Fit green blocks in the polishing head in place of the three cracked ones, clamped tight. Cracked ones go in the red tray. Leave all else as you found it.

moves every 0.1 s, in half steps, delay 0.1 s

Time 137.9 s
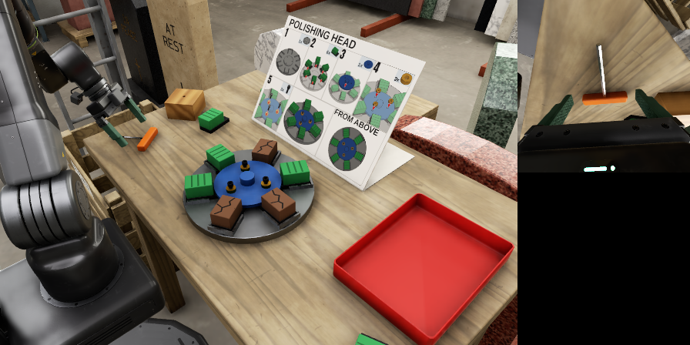C540 R405651479544590492519500598110e382528427

R507498498507500533500
R507498498505500535500
R507498498507500533500
R507498498507500533500
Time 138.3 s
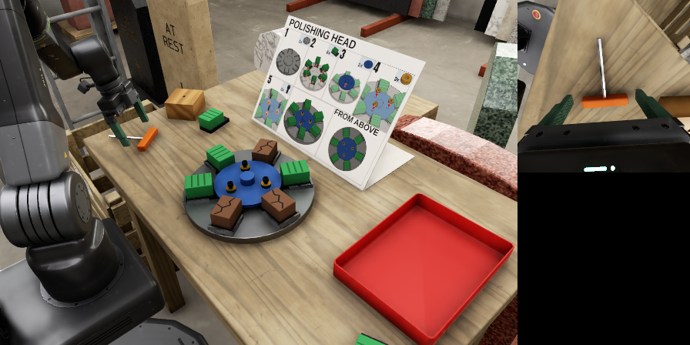C540 R406651479519598496519500598110e390524422

R505496497507500533500
R507496498507500533500
R507496498507500533500
R507494498507500533500
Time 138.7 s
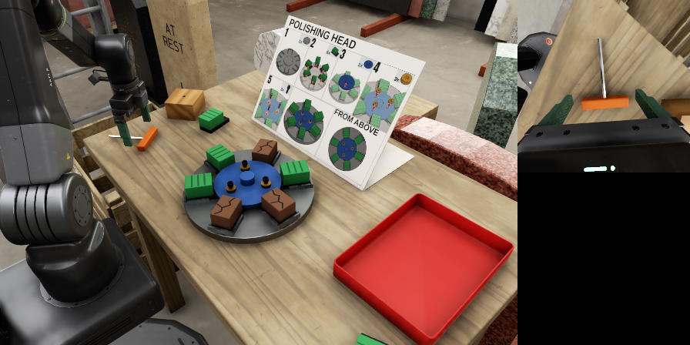C540 R407651479495600501519500598110e397522419

R505494497507500533500
R505494497507500533500
R507494498505500532500
R508492496504500534500
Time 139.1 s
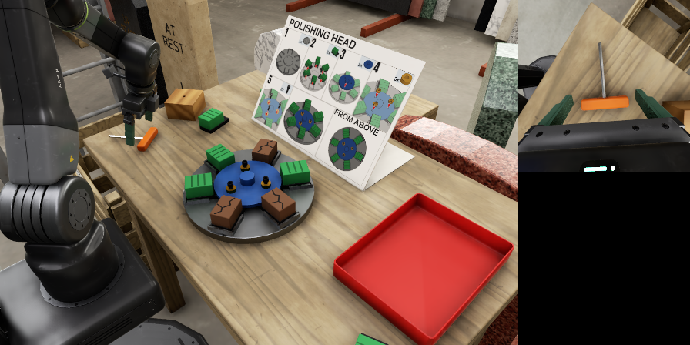C540 R409650479470595506519500598110e405522419

R507492495505498535500
R507492498508498535500
R507492498507500533500
R508490496507500533500
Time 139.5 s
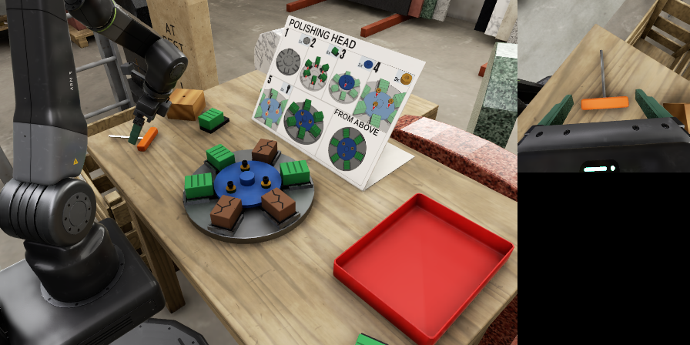C540 R410648478447584510519500598110e413524422

R507490495507500533500
R508490496506500531500
R507492498504500524500
R504494498503500518500
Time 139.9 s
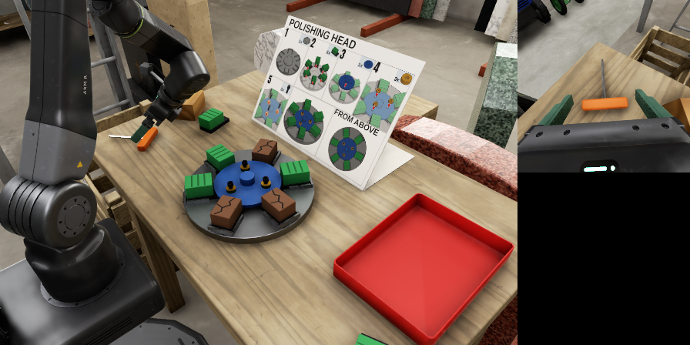C540 R412646478429569514519500598110e423528426

hold
R500498497
hold
hold
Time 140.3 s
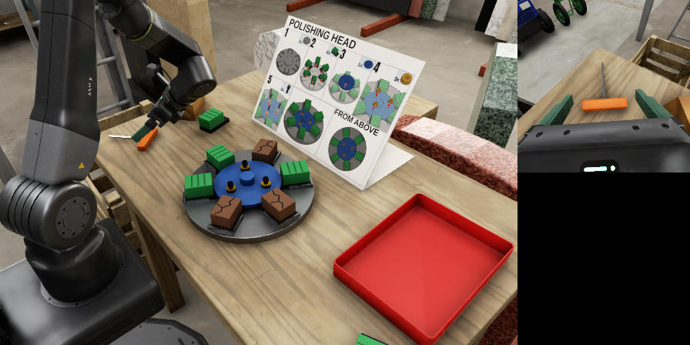C540 R412646478425564514519500598110e426529427

hold
hold
hold
R500500497
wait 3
R500508497
R500516497
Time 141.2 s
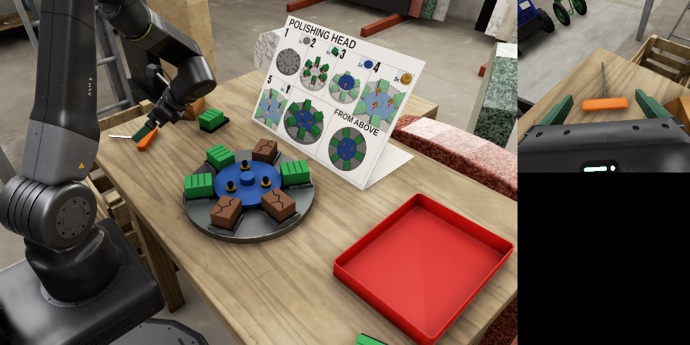C540 R412646478425565514519500598110e426529427

R500528497
R500534497500502500500
R500532497
R500522497
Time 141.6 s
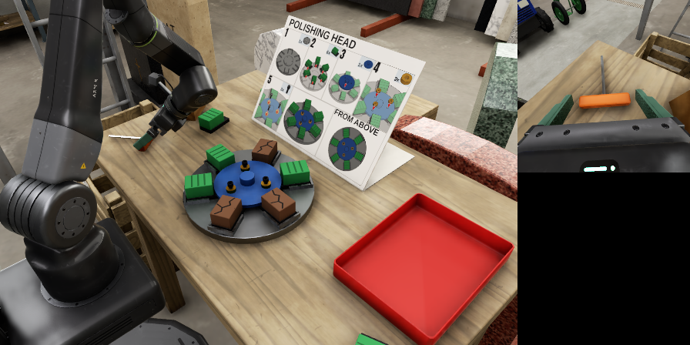C540 R412654478425564515519500598110e428533432

R498514499
R498508499
hold
R500500497
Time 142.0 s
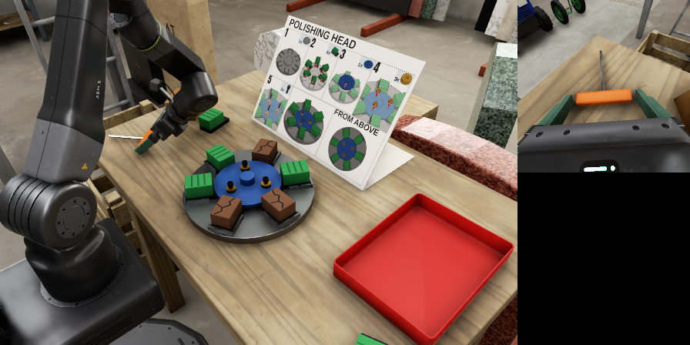C540 R412656478425564515519500598110e429535434

R500498497500500500460
R500498497500500500460
R501498498500500500460
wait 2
R498498499500500500460
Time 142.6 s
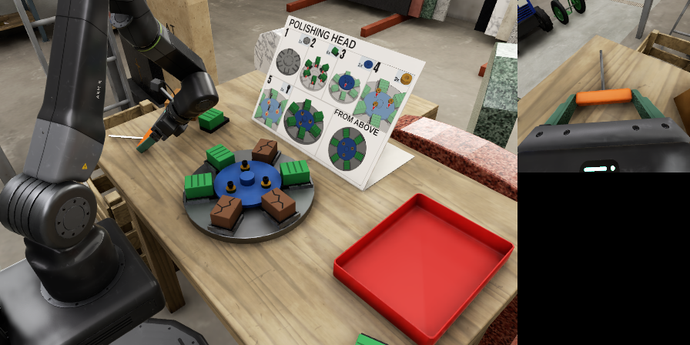C540 R412656478425564515520500598095e429535434

R498498499500500500490
R500500497502500501490
R500500497502500501490
hold
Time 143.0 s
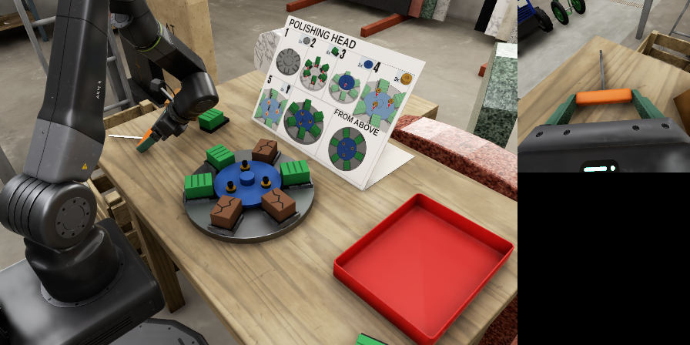C540 R412656478425564515520500598095e430535434

hold
hold
R500500497501500498500
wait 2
R500488497
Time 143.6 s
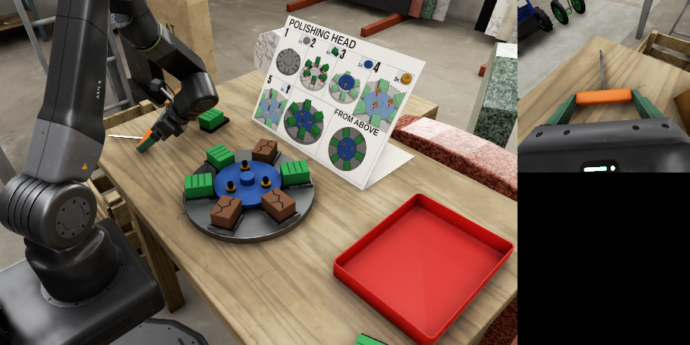C540 R412656478425564515520500598095e429535434

R500476497
R498458499500500497500
R502448501499500492500
R505446507498500483500
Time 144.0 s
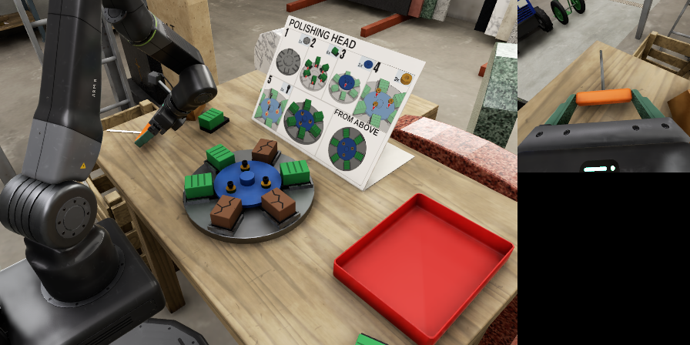C540 R412650478426566515520500598095e427532431

R508450509496500476500
R510454510492500471500
R510454510492500468500
R510456513495500468500
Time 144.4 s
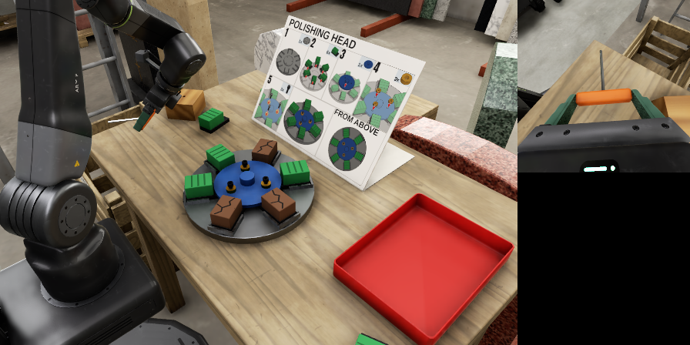C540 R415638481442581511520501598095e416522418

R510456513495500468500
R511454512495500468500
R511452512495500468500
R513454513494500469500
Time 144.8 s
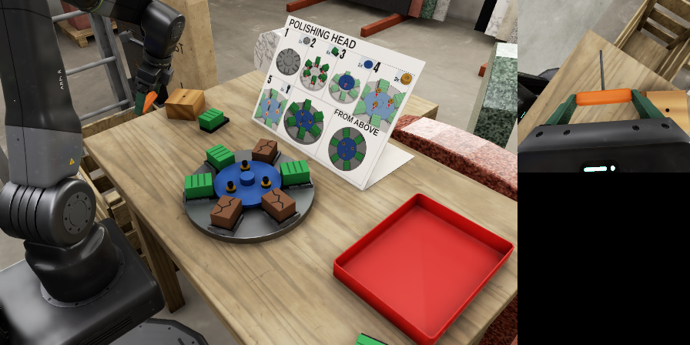C540 R417630483461592508520500598095e410519412

R513454513492500468500
R513454513493500467500
R513456513495500468500
R515460517495500468500
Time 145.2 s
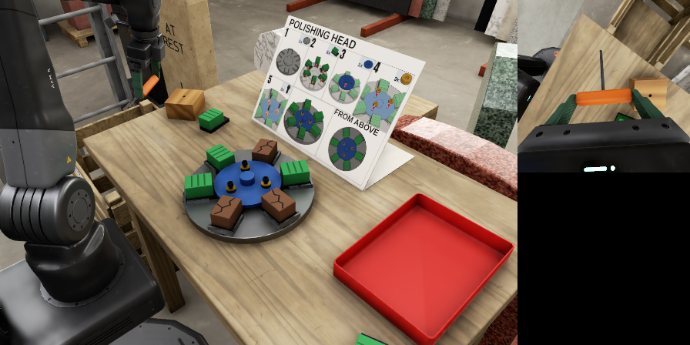C540 R419620487484599503520500598095e405517407

R515466522494500469500
R519474528492498468500
R519478533493500467500
R520484536495500468500
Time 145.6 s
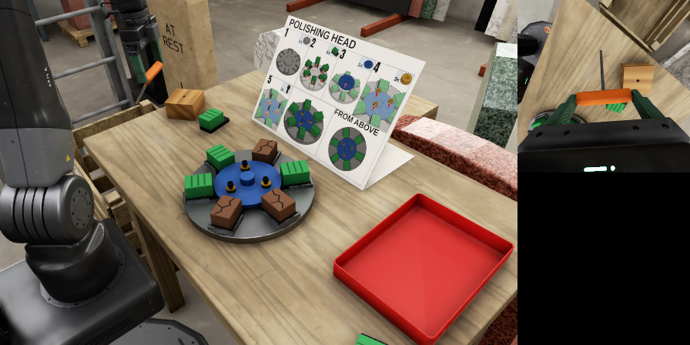C540 R423613492508600498519501598095e402518410

R521488537495500468500
R522492540495500468500
R520492542495500468500
R522492540495500468500
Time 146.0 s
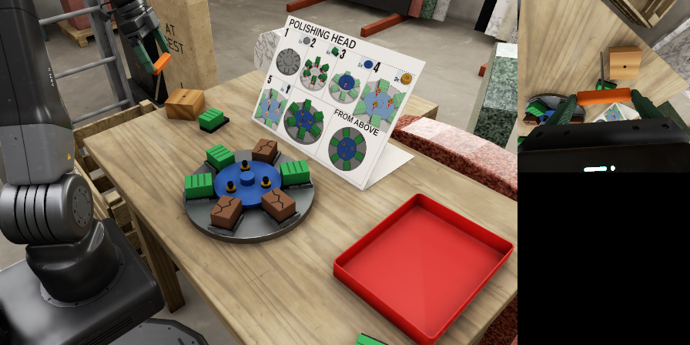C540 R428610503535593493520500598095e398523421

R522490540495500468500
R522490540493498467500
R522492540494498469500
R517500534494500475500
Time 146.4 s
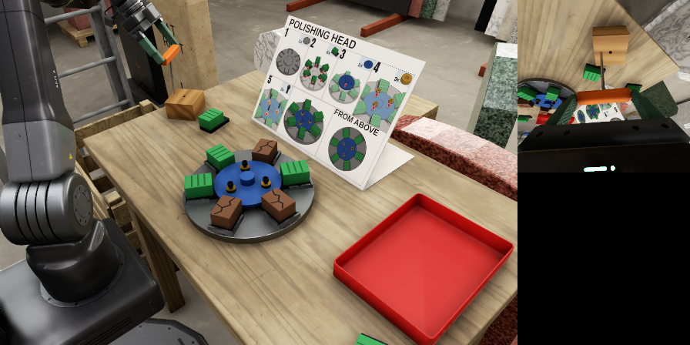C540 R432609511554584489519500598095e396528430

R511508522497500482500
R505514509499500489500
R503512500
R501506498
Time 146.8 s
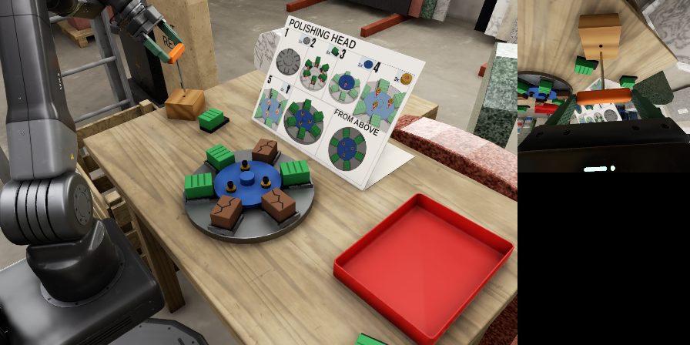C540 R434611516563576487519500598095e394533438

hold
R500500497
hold
hold
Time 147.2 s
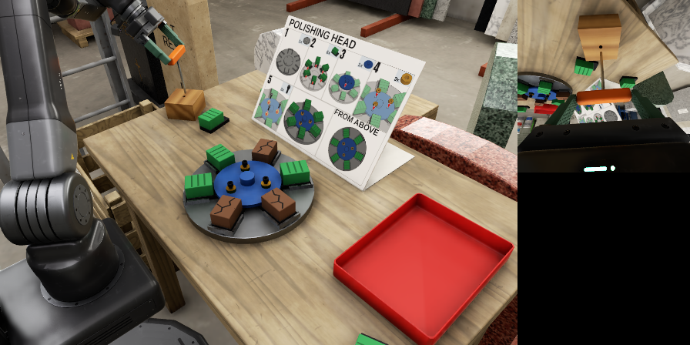C540 R434612516563576487519500598095e394533438

R500502497502500504500
R500506497504500508500
R500508497503500510500
R500508497502500507500
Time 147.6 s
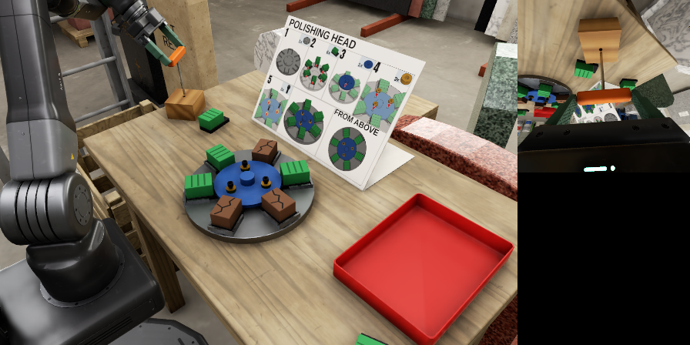C540 R434613516560579488519499598095e394533437

R500510497
R500508497
R500506497
R500504497
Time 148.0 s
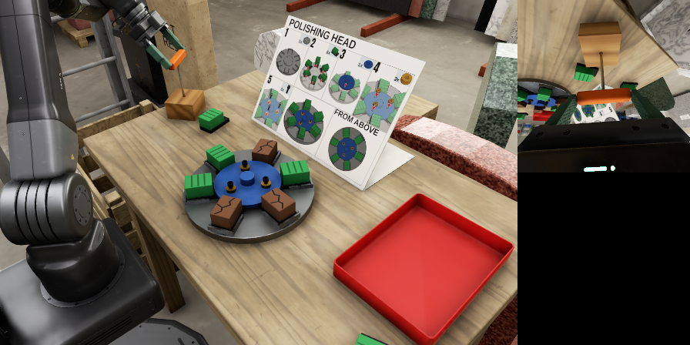C540 R434615516559580489520499598095e395533438

hold
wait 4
R501496498
hold
hold
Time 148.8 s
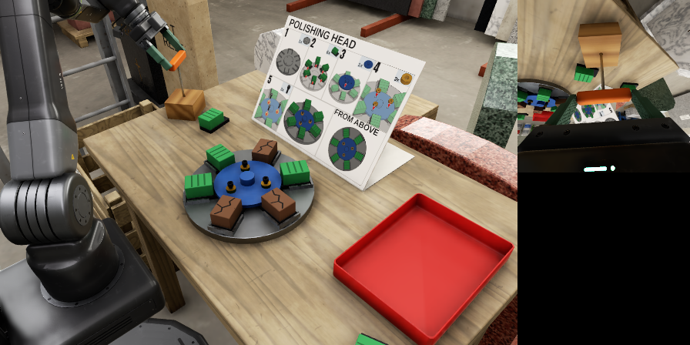C540 R434616516558580489519499598095e395533438

hold
R500504497
R500510497
R500518497
R500526497
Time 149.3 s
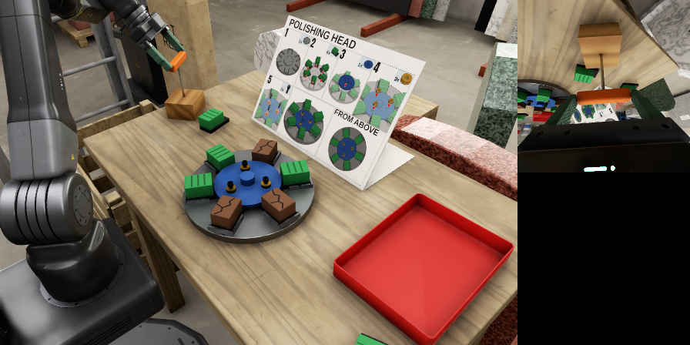C540 R434617516559580489520499598095e395534439

R500530497
R500528497
R500520497
R500512497
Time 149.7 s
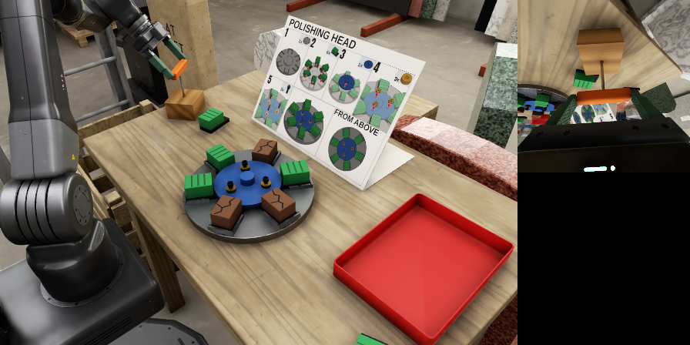C540 R434623516559580489519499598095e395535440

R500506497
hold
hold
hold
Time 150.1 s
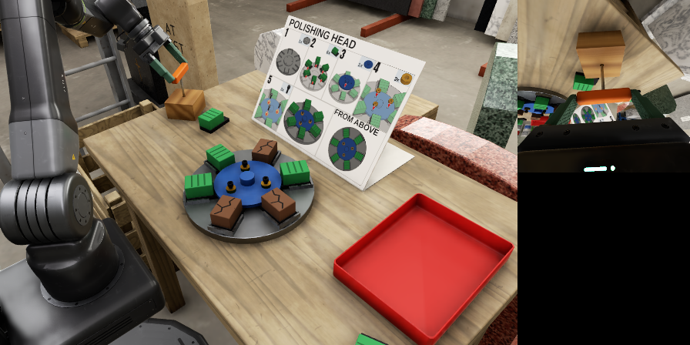C540 R434625515558580489520499598095e395536441

R500498497500500500515
hold
hold
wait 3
R498494499
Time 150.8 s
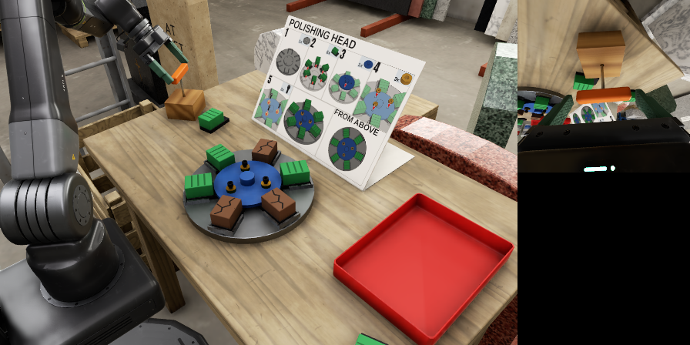C540 R434625515558580489520499598110e395536441

R494488498
R488478498
R484464500
R487454500
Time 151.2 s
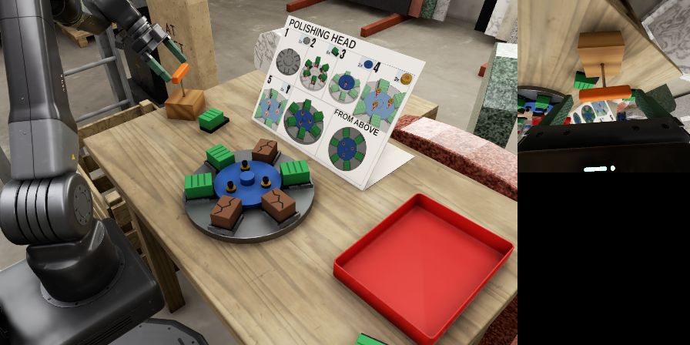C540 R433622516558580489519499598110e394535440

R494448498
R503458490500500503460
R513482474501502506460
R527502450501502508460
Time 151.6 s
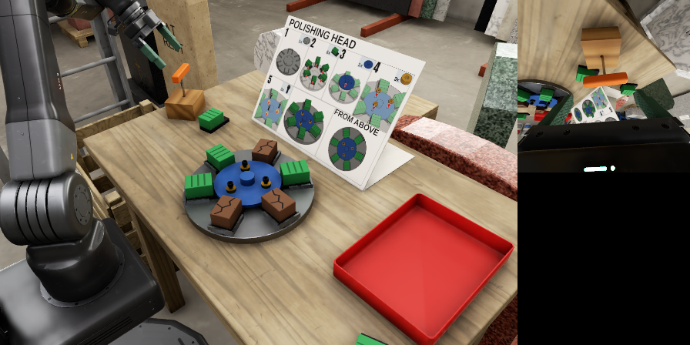C540 R431614515558581489519499598110e394532437

R541510426503504512500
R549512409505504517460
R552512403503504518478
R552512403503506518500
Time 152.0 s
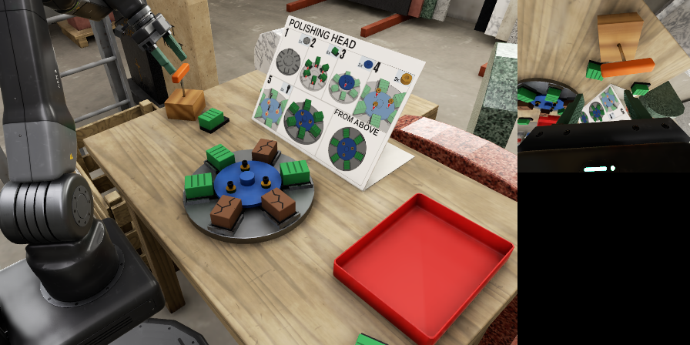C540 R440615501550586489522499598070e399525425

R553512404505506517500
R553514404505506517500
R552514403503506518500
R552512403503506518500
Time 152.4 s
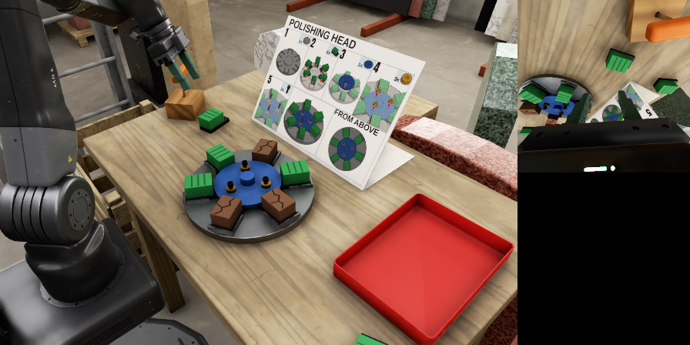C540 R451618480538592491526499597050e405518410

R552512403505504517500
R552512403505504517500
R552512403505506517500
R552512406505506517500
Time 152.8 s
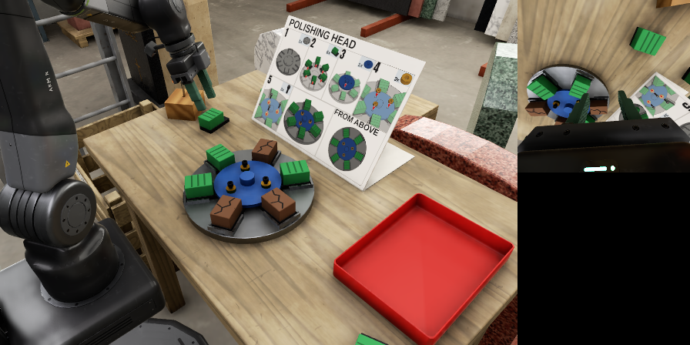C540 R463622459525597493529499596050e409514397

R552512406505506517500
R552512406505506517500
R552510406505504517500
R551514407505504517500
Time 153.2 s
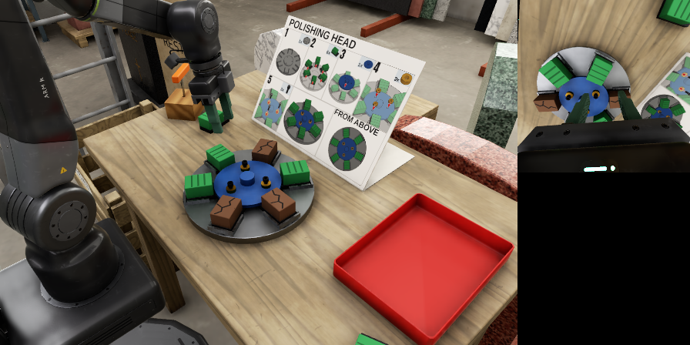C540 R475625436510599497534499594050e413513388

R548520413504504514500
R537530435503504510500
R519540467501502506500
R506536489
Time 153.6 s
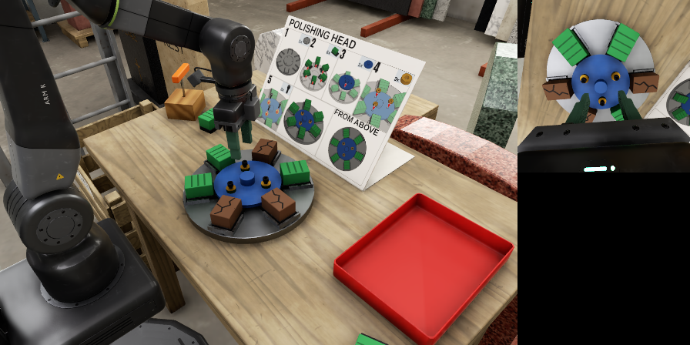C540 R484629421501600501536499593050e418514387

R500518497
R498504499
hold
hold
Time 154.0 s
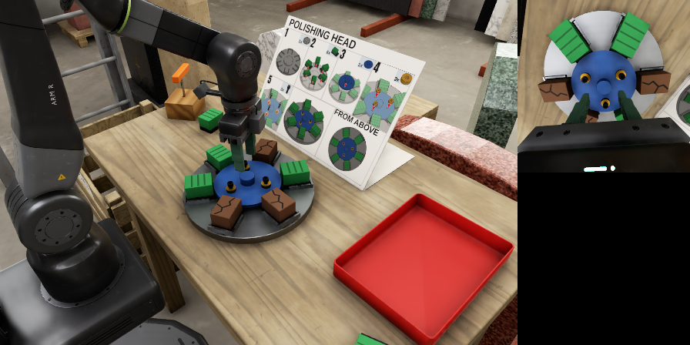C540 R485634420500600500536500593050e422515390

hold
hold
R499500502
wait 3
R498516499
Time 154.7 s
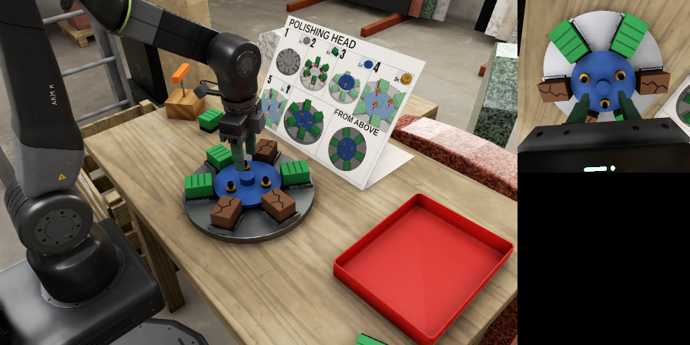C540 R485634420500600500536500593050e422515390

R498536499
R498552499
R498558499
R498544499
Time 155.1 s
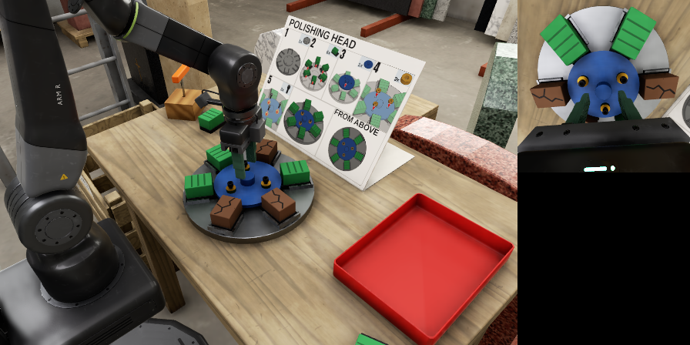C540 R485641420500600500536500593050e426516393

R500524500
R498510499
hold
hold
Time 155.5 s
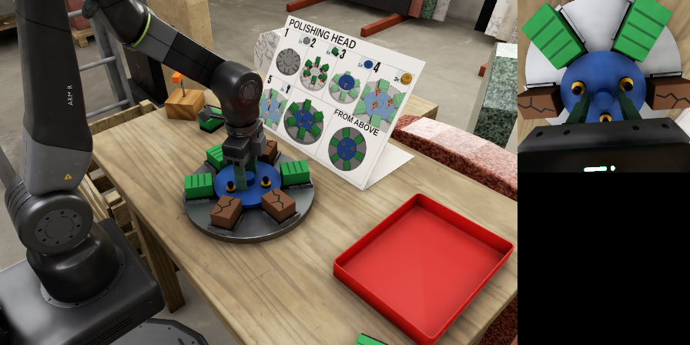C540 R485648420500600500536500593050e430518397

R498498499500500500460
R498498499500500500460
R500498500500500500460
hold
R498500499500500500460
